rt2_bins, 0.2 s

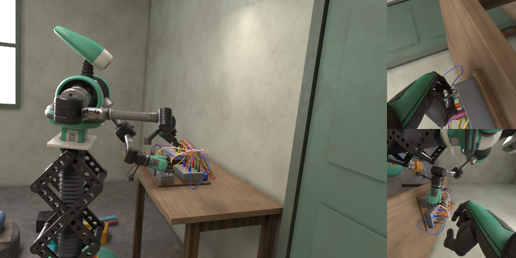R 435 -347 261, 61 40 -68, -46 88 11, 10, tips 17 30 106, 17 65 108, 6 43 74, -10 40 66, -21 39 60. L 458 -117 73, 66 65 -38, -71 70 -5, 0, tips 16 -36 105, 19 -56 107, 6 -45 63, -10 -43 55, -22 -42 51. Base. Camera 263 -1630 545, 19 97 -16, 98 -18 9

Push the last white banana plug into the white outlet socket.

0 128 128 128 128 128 128 228 128 128 128 128 128 128 128 128 128 128 128 128 128 128 128 128 129 122 128 128 128 254 128 126 127 129 130 126 128 128 128 128 128 128 128 128 128 128 128 128
